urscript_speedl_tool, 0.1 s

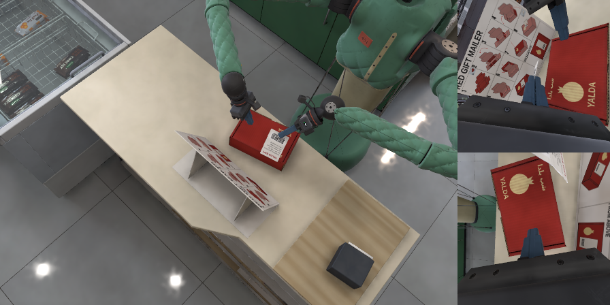R 155 1359 781, 37 91 -20, -47 0 -88, 0. L 268 1301 695, -78 58 -23, 34 71 62, 0. Base. Camera 1499, 5 90 43, 100 -5 0

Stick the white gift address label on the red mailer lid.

speedl(in_tool([0.000, 0.000, 0.000, 0.00, 0.00, 0.00]), a=5) # right
rq_move(255) # right
speedl(in_tool([0.234, 0.100, 0.059, 0.00, -0.09, -0.03]), a=5) # left
rq_move(247) # left
set_base([0.000, 0.000, 0.00])
